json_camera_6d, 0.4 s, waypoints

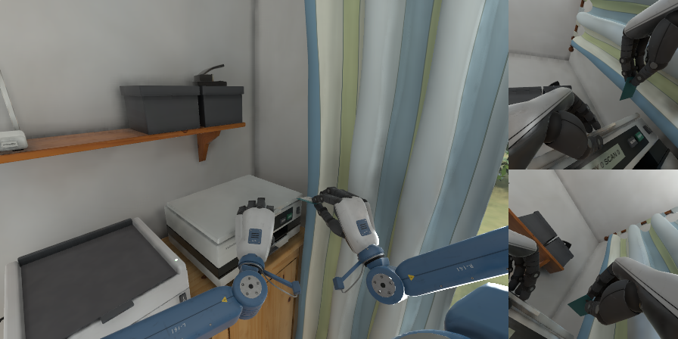R 207 108 737, -35 -18 92, -5 -98 -21, 0, tips 22 59 176, 30 76 178, 6 75 178, -17 71 173, -39 74 155. L 40 163 763, 12 1 99, -5 100 0, 15, tips 22 -51 177, 30 -84 179, 6 -90 178, -18 -85 173, -39 -86 155. Camera 586, 0 -94 -33
{"right": {"position": [0.207, 0.108, 0.737], "rotation": [-0.934, 0.117, -0.337, -0.046, -0.976, -0.212], "gripper": 0.000, "thumb": [0.022, 0.059, 0.176], "index": [0.030, 0.076, 0.178], "middle": [0.006, 0.075, 0.178], "ring": [-0.017, 0.071, 0.173], "little": [-0.039, 0.074, 0.155]}, "left": {"position": [0.040, 0.163, 0.763], "rotation": [0.992, 0.044, -0.119, -0.045, 0.999, -0.004], "gripper": 0.015, "thumb": [0.022, -0.051, 0.177], "index": [0.030, -0.084, 0.179], "middle": [0.006, -0.090, 0.178], "ring": [-0.018, -0.085, 0.173], "little": [-0.039, -0.086, 0.155]}}

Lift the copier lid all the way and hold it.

{"right": {"position": [0.207, 0.108, 0.737], "rotation": [-0.934, 0.116, -0.337, -0.045, -0.976, -0.212], "gripper": 0.000, "thumb": [0.023, 0.074, 0.171], "index": [0.029, 0.067, 0.174], "middle": [0.006, 0.069, 0.175], "ring": [-0.017, 0.072, 0.173], "little": [-0.039, 0.074, 0.155]}, "left": {"position": [0.041, 0.163, 0.764], "rotation": [0.992, 0.034, -0.119, -0.036, 0.999, -0.012], "gripper": 0.007, "thumb": [0.021, -0.059, 0.177], "index": [0.030, -0.083, 0.179], "middle": [0.006, -0.090, 0.178], "ring": [-0.018, -0.087, 0.173], "little": [-0.039, -0.077, 0.155]}}
